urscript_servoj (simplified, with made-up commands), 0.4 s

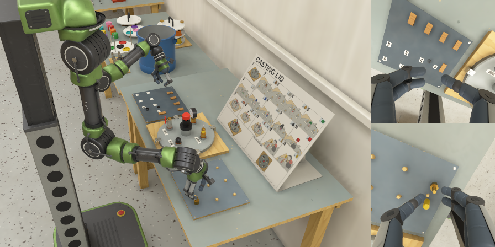R joints 40 -8 107 37 -82 115, 397 -399 893, 0 1 -100, -90 -44 0, 32, tips 0 -25 146, 12 24 147, -12 24 147. L joints 21 5 106 42 -105 105, 487 301 972, 0 0 -100, 38 -92 0, 26, tips 0 22 129, 12 -21 131, -12 -21 131. Torso joints 734. Base. Camera -10 -1317 1987, 29 74 -60, 93 -36 1
right: servoj([0.6951, -0.1425, 1.8740, 0.6391, -1.4385, 1.9990])
right: rq_move(191)
right: set_thumb([0.000, -0.025, 0.146])
right: set_index([0.012, 0.024, 0.147])
right: set_middle([-0.012, 0.024, 0.147])
left: servoj([0.3689, 0.0941, 1.8512, 0.7304, -1.8384, 1.8324])
left: rq_move(202)
left: set_thumb([0.000, 0.022, 0.129])
left: set_index([0.012, -0.021, 0.131])
left: set_middle([-0.012, -0.021, 0.131])
set_torso([0.734])
set_base([0.000, 0.000, 0.0000])

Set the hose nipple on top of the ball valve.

right: servoj([0.6962, -0.1411, 1.8698, 0.6330, -1.4329, 1.9975])
left: set_index([0.012, -0.020, 0.131])
set_base([0.000, 0.000, -0.0003])
